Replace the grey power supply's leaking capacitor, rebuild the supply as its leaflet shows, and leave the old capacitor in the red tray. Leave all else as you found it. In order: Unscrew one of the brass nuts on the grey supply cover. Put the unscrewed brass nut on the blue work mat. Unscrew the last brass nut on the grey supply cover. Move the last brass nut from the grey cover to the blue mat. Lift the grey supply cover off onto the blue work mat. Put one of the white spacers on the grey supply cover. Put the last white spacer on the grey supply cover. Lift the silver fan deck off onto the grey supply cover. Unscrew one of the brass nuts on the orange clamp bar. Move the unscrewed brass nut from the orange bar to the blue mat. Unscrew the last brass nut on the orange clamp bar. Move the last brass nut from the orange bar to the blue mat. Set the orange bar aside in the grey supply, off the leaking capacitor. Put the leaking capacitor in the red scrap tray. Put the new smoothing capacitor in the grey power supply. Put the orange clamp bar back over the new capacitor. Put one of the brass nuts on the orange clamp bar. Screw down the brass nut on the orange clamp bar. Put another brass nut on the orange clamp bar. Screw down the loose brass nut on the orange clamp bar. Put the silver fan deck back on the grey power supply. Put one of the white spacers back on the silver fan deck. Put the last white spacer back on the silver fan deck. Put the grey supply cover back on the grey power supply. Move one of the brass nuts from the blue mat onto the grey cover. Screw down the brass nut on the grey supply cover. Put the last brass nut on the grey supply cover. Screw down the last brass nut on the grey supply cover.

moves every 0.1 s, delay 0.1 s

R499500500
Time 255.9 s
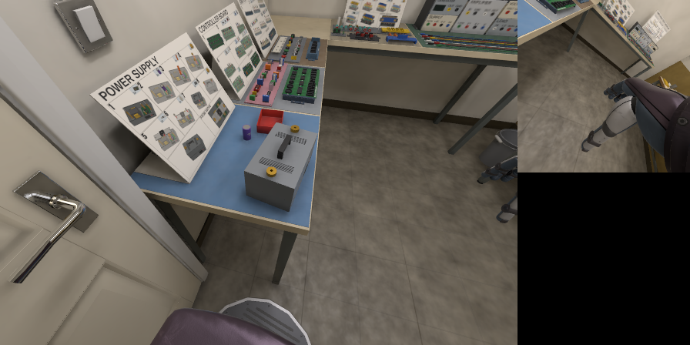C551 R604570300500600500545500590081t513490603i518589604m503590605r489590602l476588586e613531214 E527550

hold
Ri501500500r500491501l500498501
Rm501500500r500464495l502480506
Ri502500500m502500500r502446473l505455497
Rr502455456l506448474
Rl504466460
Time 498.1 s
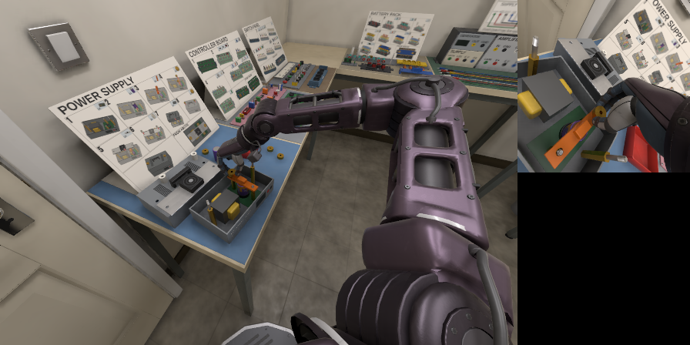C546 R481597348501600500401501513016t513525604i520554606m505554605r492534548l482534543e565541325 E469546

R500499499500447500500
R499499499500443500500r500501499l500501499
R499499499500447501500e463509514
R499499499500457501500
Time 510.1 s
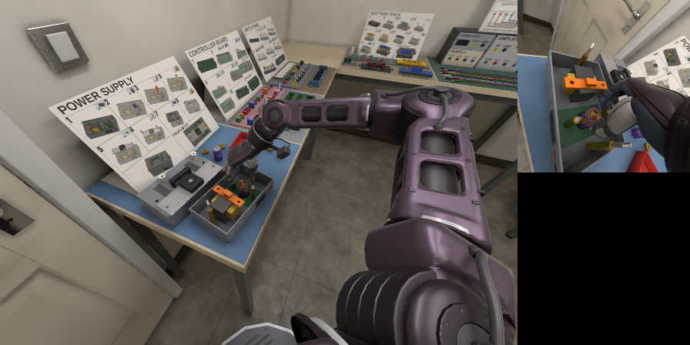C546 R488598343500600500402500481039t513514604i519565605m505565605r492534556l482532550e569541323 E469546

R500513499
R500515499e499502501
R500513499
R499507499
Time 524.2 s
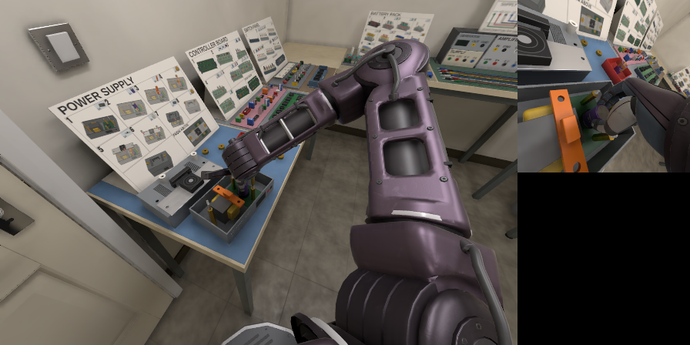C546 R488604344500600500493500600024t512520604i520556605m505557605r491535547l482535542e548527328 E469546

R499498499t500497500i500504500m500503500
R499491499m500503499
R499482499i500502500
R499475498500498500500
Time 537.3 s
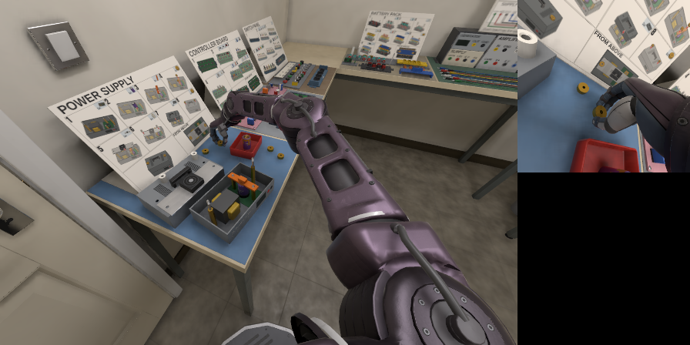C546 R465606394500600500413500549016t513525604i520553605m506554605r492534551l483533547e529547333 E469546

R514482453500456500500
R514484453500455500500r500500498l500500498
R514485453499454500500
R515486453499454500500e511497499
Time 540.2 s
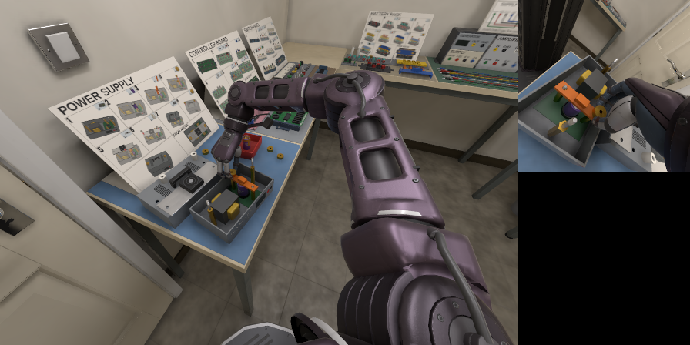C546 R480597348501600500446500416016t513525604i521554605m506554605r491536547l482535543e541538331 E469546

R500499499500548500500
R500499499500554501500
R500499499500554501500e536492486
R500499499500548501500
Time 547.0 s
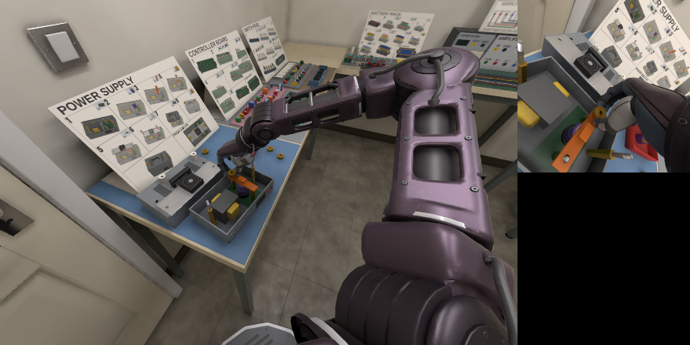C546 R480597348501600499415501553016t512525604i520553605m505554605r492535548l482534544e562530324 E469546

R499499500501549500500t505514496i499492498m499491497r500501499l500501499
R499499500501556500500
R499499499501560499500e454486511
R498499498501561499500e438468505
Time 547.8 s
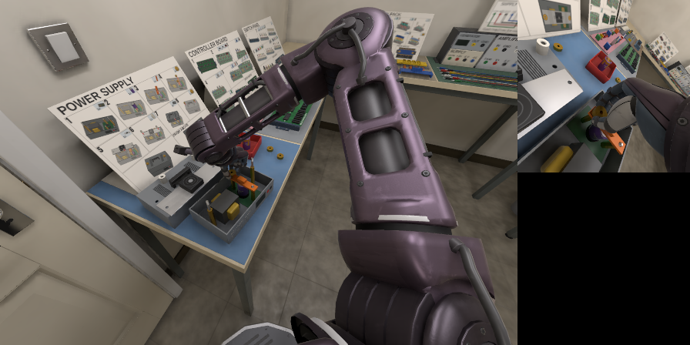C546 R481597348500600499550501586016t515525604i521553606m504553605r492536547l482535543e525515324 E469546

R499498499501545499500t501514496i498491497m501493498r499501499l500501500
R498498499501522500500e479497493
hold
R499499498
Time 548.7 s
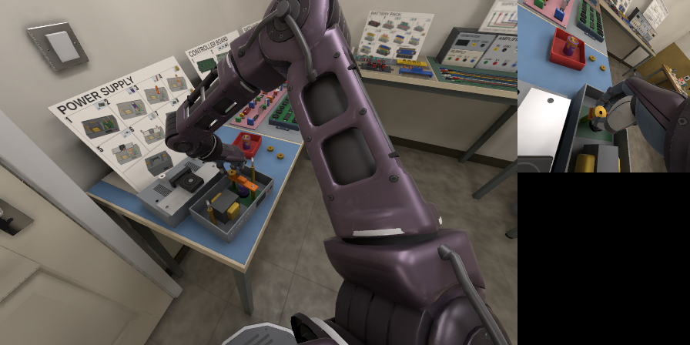C546 R481597348500600500579500562018t514524605i521554606m505555606r491536547l481535543e514512320 E469546

R500492499500449500500t500496500i500503500m500504500
R500494498500438500500i500503500e558503510
R500498497500435501500t500499500r500500501l500500501e578528519
R500500499500436501500r500499503l500499503e586549519
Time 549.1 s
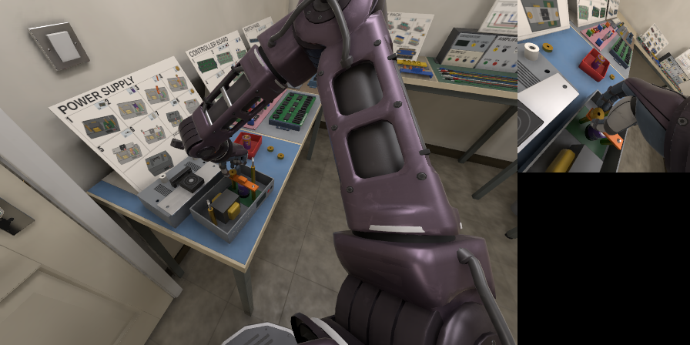C546 R481595348501600499521501598026t513520605i521557606m505558606r491536547l481535543e535514324 E469546

R500500500500437501500t499501500i499501500m500500499r501497504l501498505e582559510
R501499500501439501500r500499503l500499503e569553500
R501499500501441501500r500498503l501498503
R501499500500446500500r500498503l501499502
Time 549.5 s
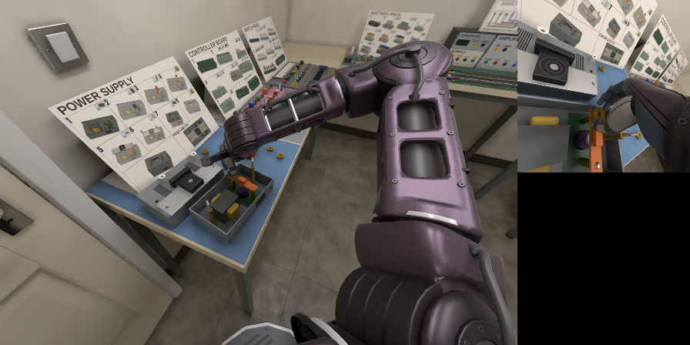C546 R480595348501600499440501580025t513521605i520559606m505559605r492534551l482534547e561532325 E469546

R500499501500451501500r500499503l501499502e518513495
R499500501500455501500e510521500
R500500501500455501500l500500501e503527504
R500500500500454500500r500500501
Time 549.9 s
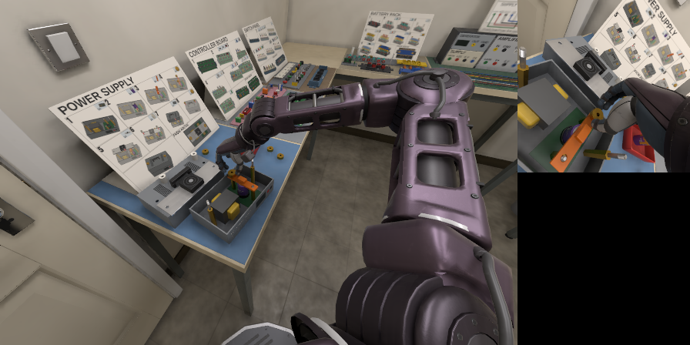C546 R480595348501600500403501526025t513521605i520559606m505559605r492533554l482533549e565539325 E469546

R500500499500451500500
R499501498500444500500r500501501
R498502498500443501500
R498503498500452501500
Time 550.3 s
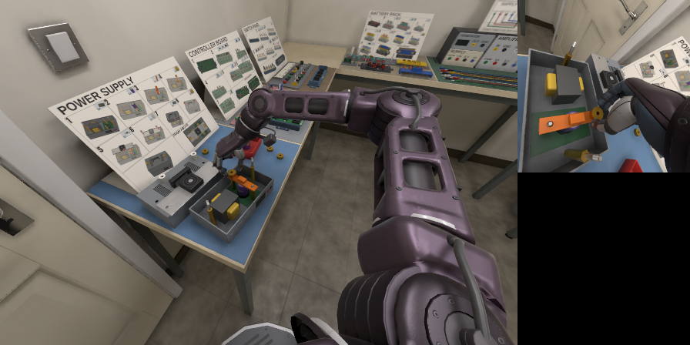C546 R481595348501600500405501467025t513521605i520559606m505559605r492533555l482533550e559544328 E469546

R499504498500462501500e468501509
R500504498500467500500e469490506
R500503499501474500500e473481503
R500501499501485500500
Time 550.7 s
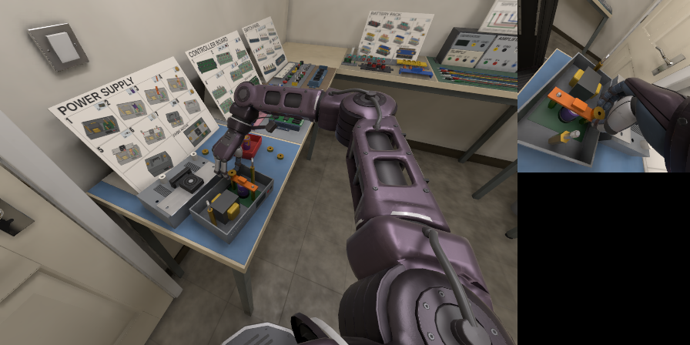C546 R480597348500600499443499418025t513521605i520559606m505559605r492534555l482533550e543543332 E469546

R500499499
hold
hold
Rt500505500i500494500m500496500
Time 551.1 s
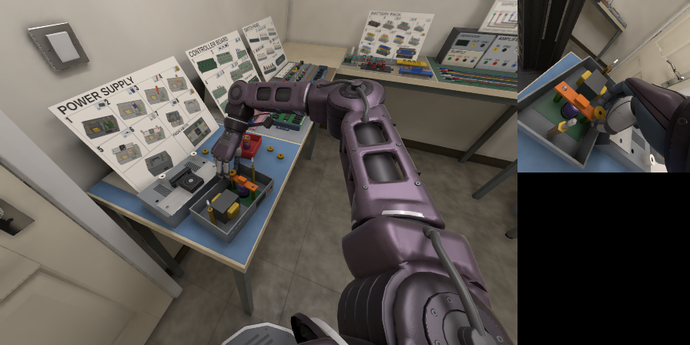C546 R480597348500600500450499414025t513521605i520559606m505559605r492534555l482533550e542542332 E469546

R499500499500501500500m500495500
R500500499500502500500t500505500i500493500
Rt500500499i500498499m500495500
Rt500502499i500497499m500499500
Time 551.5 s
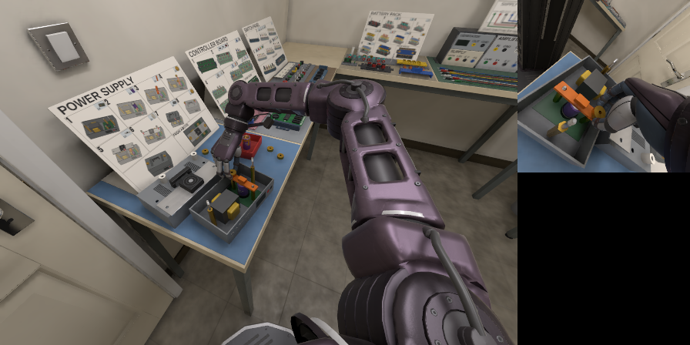C546 R480597348500600500448499414019t512523605i520555606m505555605r492534555l482533550e542542332 E469546

R500500499501503499500t501508498i499495498m500498499
R500500499500514499500t501514497i499492498m500496498r500500498l500500498
R500499499500526500500t502517495i499491497m500494497l501500498e523494495
R500499499500541500500r500500498
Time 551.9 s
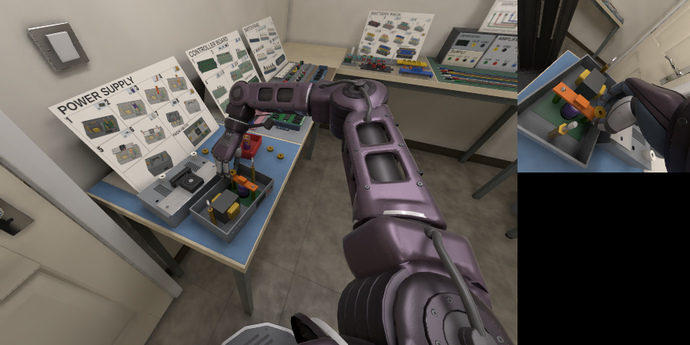C546 R481597348501600500442500418018t512524604i520554606m505554605r492534555l482533549e544542332 E469546

R500499499501552500500r500500498l501501498e540486487
R500499498501557500500t503515496i498491498r500500498e540488485
R500499498501556500500m499493498r500500498l500500498
R499499499500550501500
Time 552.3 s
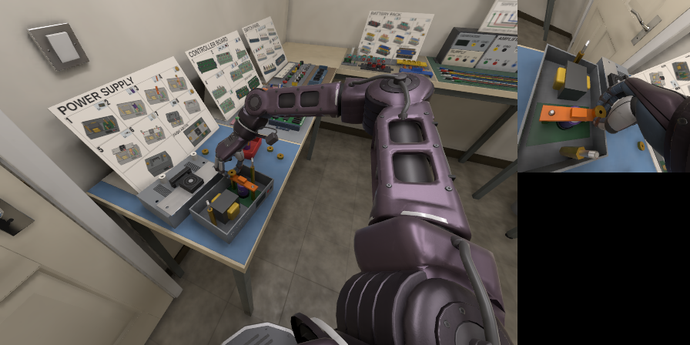C546 R481597348501600501402501479017t512525604i521554606m506554605r492534552l483534547e560536326 E469546

R499499499500543501500i498490497r500500498l500500498
R499499498500538501500e500481494
R499500498499538500500e501495498
R499500498499540500500t504515495i498491497r500501498l500501498e501513503
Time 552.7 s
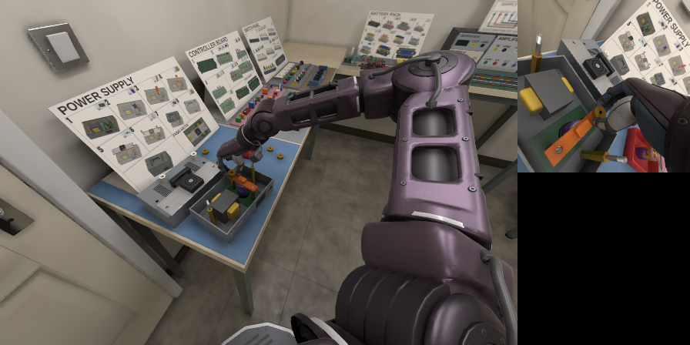C546 R481597348501600500404501530016t512524605i521553606m505554605r492534550l482533545e562529324 E469546

R499499499500543500500e498518506
R499499499501549500500
R499499499501556500500
R498499499501559500500m500493497r500501499l500501500e454487511
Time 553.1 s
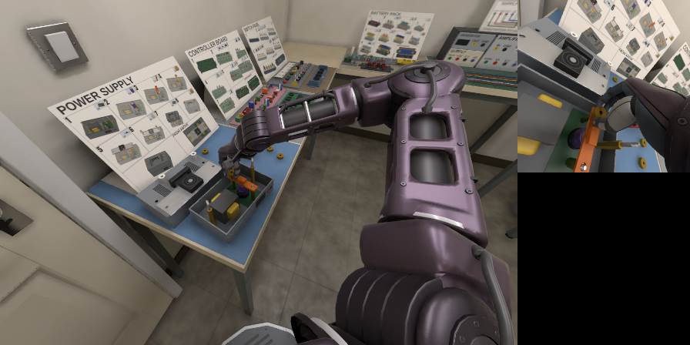C546 R480597348500600499444501583016t512525604i521553606m505554605r492535548l482534543e557532326 E469546

R498499499500561499500e440470506
R499499499500561499500e430459497
R499499499500561498500e426458488
R499499499500562498500e426463481
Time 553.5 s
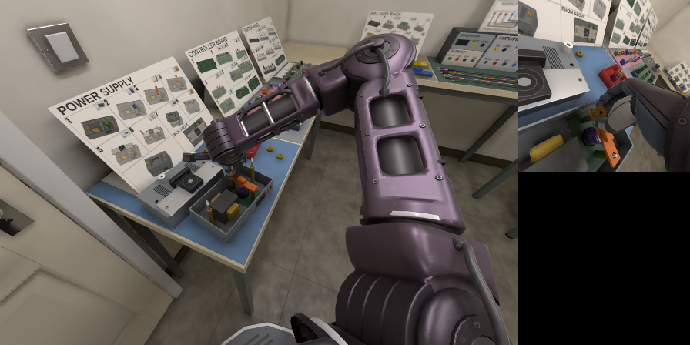C546 R480597348499600499511501599016t512525604i520553606m505554605r492536547l482535543e539523327 E469546

R499499499500561499500e431473477
R499498499501545499500e451485482
R499498498501523499500
R499499498
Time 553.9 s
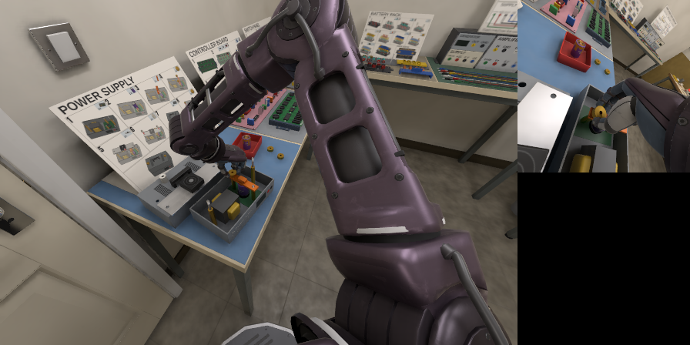C546 R481597349500600500577500564016t512524604i520553606m505553605r492536547l482535543e515512320 E469546

hold
Rt504513497i498492498m500495498r499501499
hold
Rt504512497i498493498
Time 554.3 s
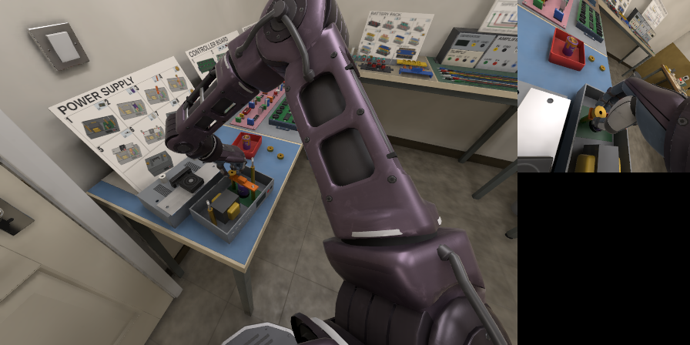C546 R481597348500600500580499559017t513524604i520553606m505553605r491536547l482535543e512512319 E469546

R499499499500499500500t501505499i500496499m500498499
R499499499500496500500t499499500i501500500m500501500r501499500
R499496499500479501500t499497500i500502500m500503500
R500493499500457500500t499496500i500504500m500504500
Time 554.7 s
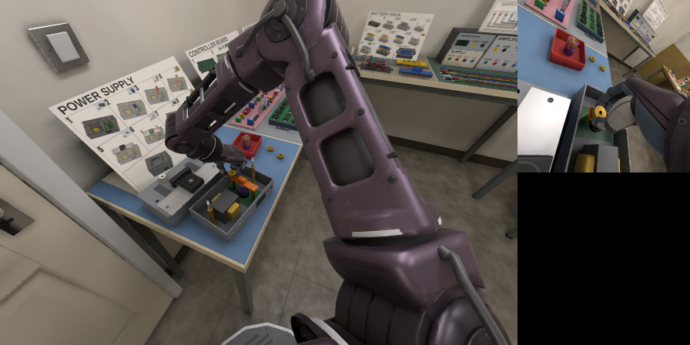C546 R481597348500600500579500561018t513524605i521554606m505554605r491536547l482535543e513512319 E469546

R500493498499441500500e549494505
R500496497499436500500t500499500i500504500m500501500r500500501l500500501e570517516
R499499498500436501500i500502499r500498502l500498502e584541521
R500500500500436501500i499500499r500499505l501497503e587557516
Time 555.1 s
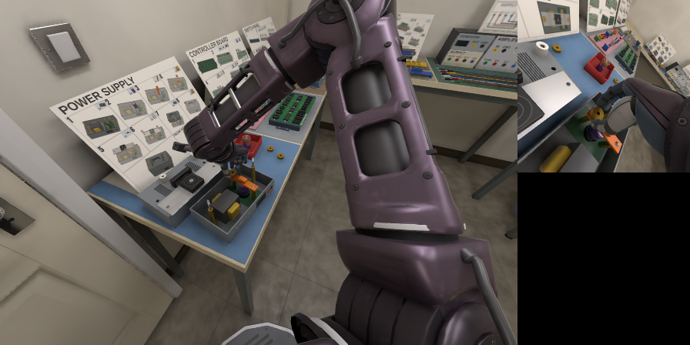C546 R480595348501600499511501599025t512520605i520559606m505558605r492535547l482535543e539516325 E469546

R500499500501437501500r500499504l500499503e578559505
R501499500501439501500l500500502
R501499500501442501500r499500502l500500502
R500499500500449501500r499500504l501499503
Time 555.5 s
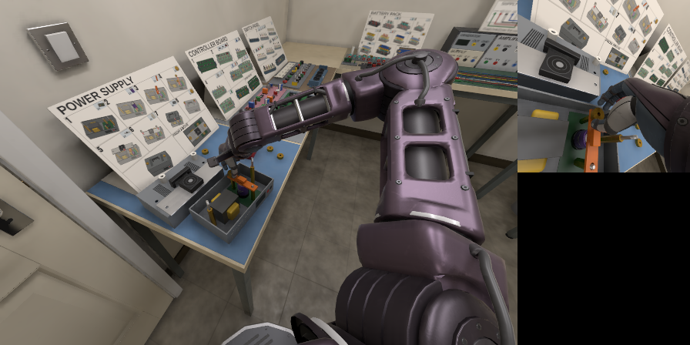C546 R480595348501600500432501573025t512520605i520558605m505558605r492534552l482533547e562532324 E469546

R499499500500454501500r500500502l500500501e513515498
R499499501500456501500r500500502l500500501e507527503
R500500501500455500500r500500501l500500501
R500501500500452500500
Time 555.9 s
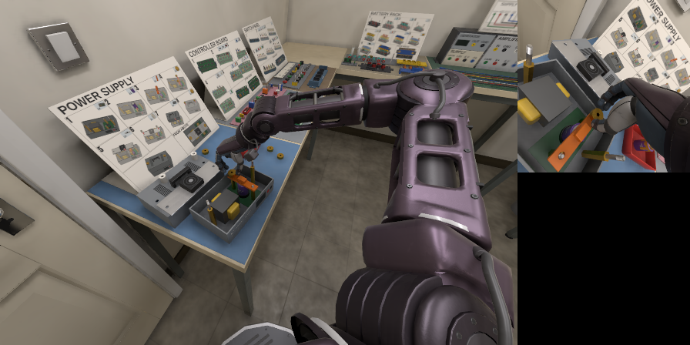C546 R480595348500600500402501519025t512520605i520558605m505558605r492534555l482533549e565540325 E469546

R499501498501447500500
R499501498500442501500
R499502498500447501500
R498503498500458501500
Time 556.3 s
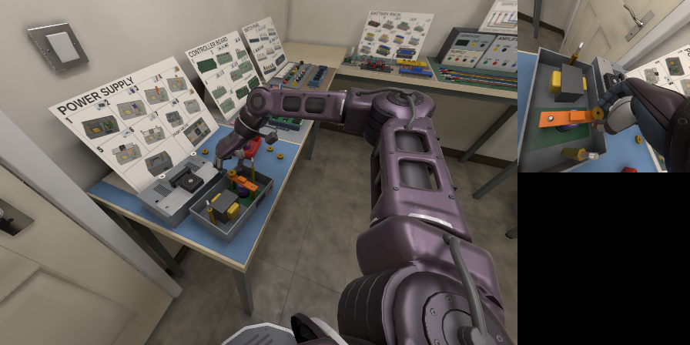C546 R481595348500600500414500449025t512520605i520558605m505558605r492534555l482533550e554546330 E469546

R499504498500465500500e469496507
R500504498500468500500e468484505
R500502499501479500500e476481503
R500500500501491500500
